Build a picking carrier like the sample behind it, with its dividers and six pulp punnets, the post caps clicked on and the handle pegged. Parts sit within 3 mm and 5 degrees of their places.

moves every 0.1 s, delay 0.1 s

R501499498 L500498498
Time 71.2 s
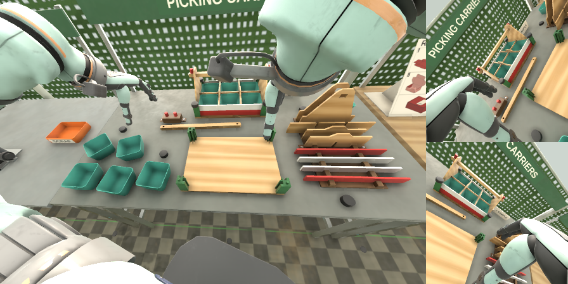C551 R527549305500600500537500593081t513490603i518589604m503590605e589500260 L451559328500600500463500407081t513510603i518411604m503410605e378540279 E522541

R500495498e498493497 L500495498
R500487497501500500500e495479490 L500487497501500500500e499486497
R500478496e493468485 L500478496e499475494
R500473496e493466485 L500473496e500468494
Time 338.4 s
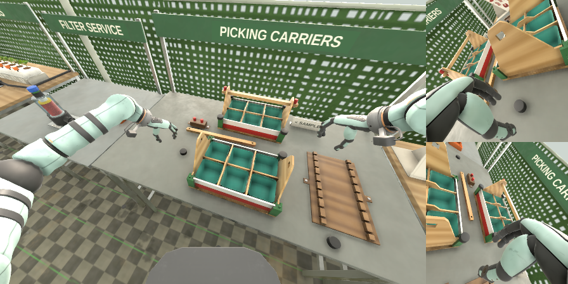C548 R592584328501600500465500594045t512510605i518568606m503568606e633526242 L457616358501600500406501465046t513490605i518432605m503431606e400575291 E500542

L522527506500512500500
L514531504501508500500
L506526501
L501517499
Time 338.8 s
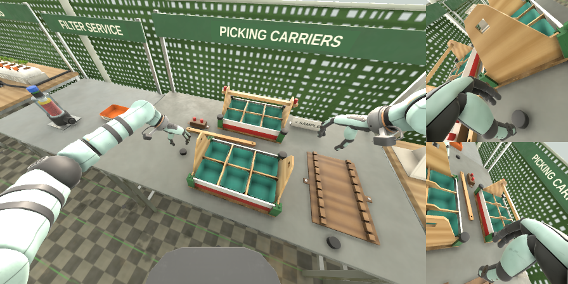C548 R591584328500600500465500594045t512510605i518568606m503568606e633526242 L465629361501600499402501482046t513490605i518432605m503431606e410581294 E500542

L499508498
hold
hold
hold
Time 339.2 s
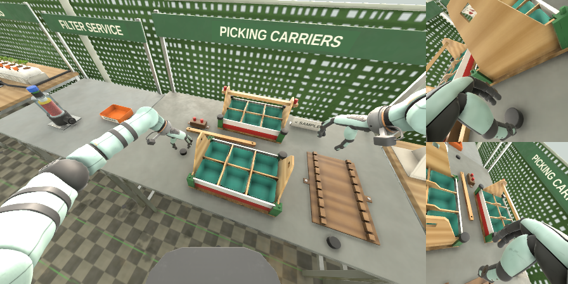C548 R592584328500600500465500594045t512510605i518568606m503568606e633526242 L466633361501600500402501481046t513490605i518432605m503431606e411582294 E500542

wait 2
L499498499
L498498500
hold
L500498499
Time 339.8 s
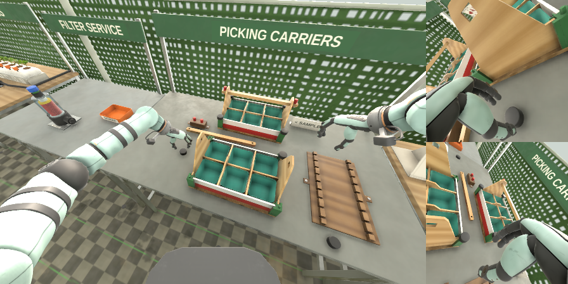C548 R592584328500600500465500594045t512510605i518568606m503568606e633526242 L465632361501600500402501481046t513490605i518432605m503431606e411582294 E500542

hold
hold
L499504499500501500500
L499510499500501501500
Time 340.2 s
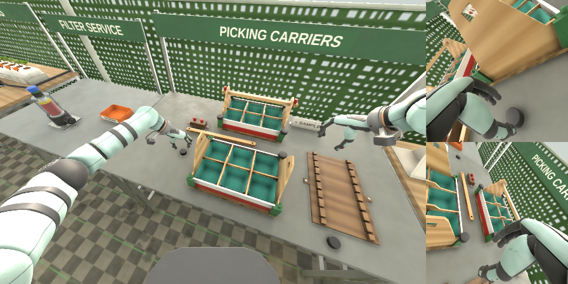C548 R592584328500600500465500594045t512510605i518568606m503568606e633526242 L465633361501600500402500482046t513490605i518432605m503431606e412583294 E500542

L500513499
L500513498
L500511498
L500509499
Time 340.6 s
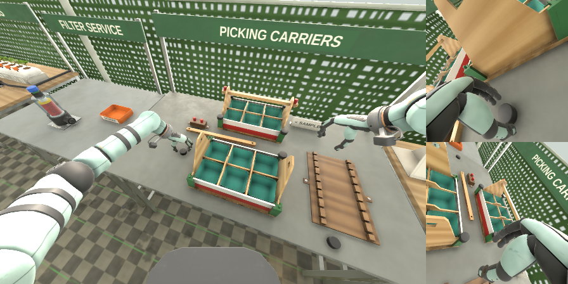C548 R592584328500600500465500594045t512510605i518568606m503568606e633526242 L465639361500600500402500482046t513490605i518432605m503431606e414585294 E500542

L499504499
L499500499
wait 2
Lt500497500i500503500m500503500
Lt500494500i500505500m500506500
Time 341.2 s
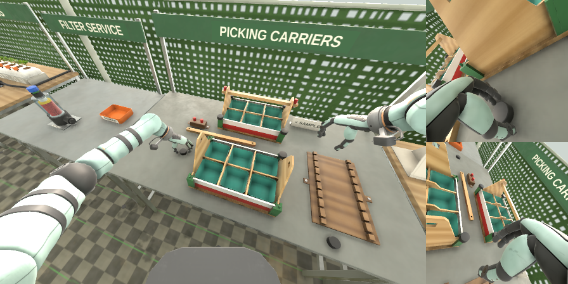C548 R592584328500600500465500594045t512510605i518568606m503568606e633526242 L465641361500600500402500482045t513490605i518432605m503432606e414586294 E500542

Li500505500
Lt500495500i500505500m500506500
Lt500496500i500505500m500506500
Lt500496500i500505500m500506500
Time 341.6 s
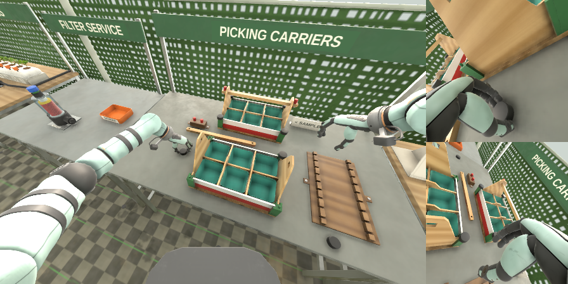C548 R592584328500600500465500594045t512510605i518568606m503568606e633526242 L465641361500600500402500482032t513483605i518439605m503439606e414586294 E500542

Lt500496500i500505500m500506500
Lt500500499i500503500m500501500
Lt500495499m500502499
Lt500492498i500503499
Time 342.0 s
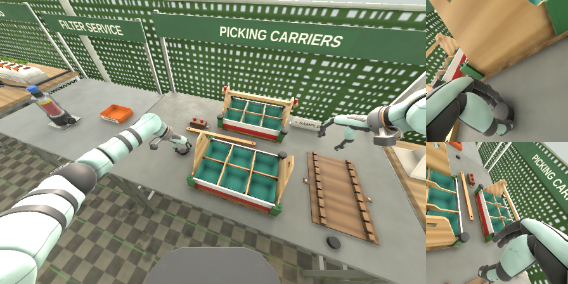C548 R592584328500600500465500594045t512510605i518568606m503568606e633526242 L465641361500600500402500482030t513484605i518441606m503442606e414586294 E500542

hold
Lt500492499i500504499m501503499
hold
hold
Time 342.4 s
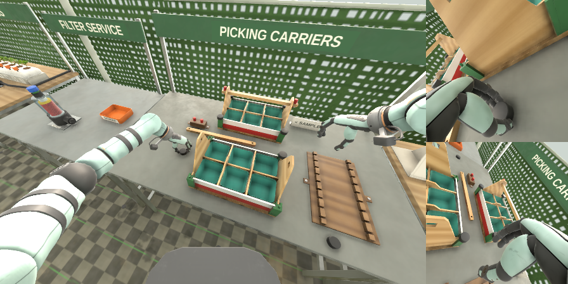C548 R592584328500600500465500594045t512510605i518568606m503568606e633526242 L465641361500600500402500482028t513482604i518441605m504441606e414586294 E500542

L499491499m500504499
L499482499
L500475498
L500469497
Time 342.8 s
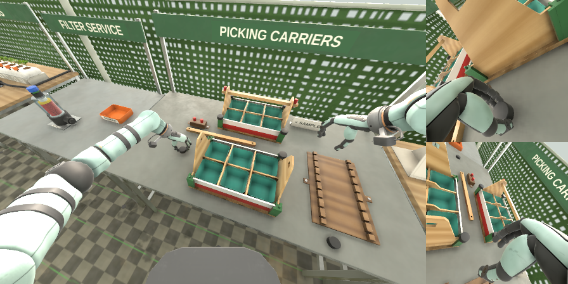C548 R592584328500600500465500594045t512510605i518568606m503568606e633526242 L465635361500600500402500482028t513482605i518441605m503442606e412583294 E500542

L501460494
L503453489
L506454477
L509457467e477479494
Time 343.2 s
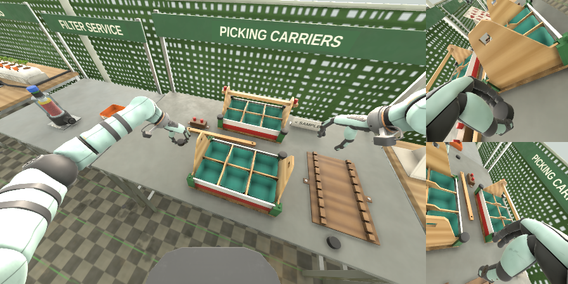C548 R592584328500600500465500594045t512510605i518568606m503568606e633526242 L468613354499600501402499482028t513482605i518441605m503442606e404575293 E500542

L511459463500500499500
L512460463
L512462461
L513467459t501493499i499504499
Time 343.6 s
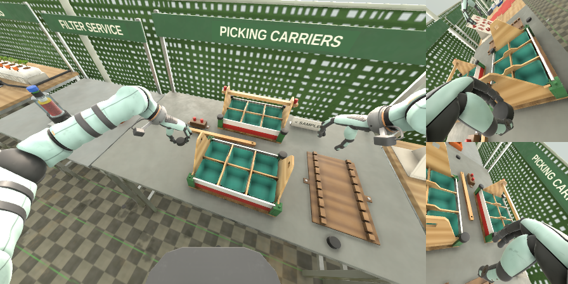C548 R592584328500600500465500594045t512510605i518568606m503568606e633526242 L473599340500600501402500482028t513482605i518441605m503442606e395566290 E500542

L514477458499500499500
L513492458
L510516465
L508536475
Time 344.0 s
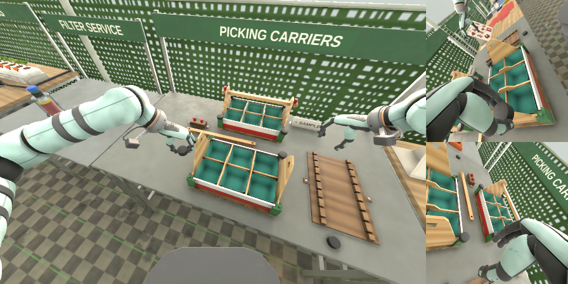C548 R592584328500600500465500594045t512510605i518568606m503568606e633526242 L479597323500600501402500481028t513483605i518441605m503442606e391564287 E500542

L505546485
L502547492
L500536496
L499522498
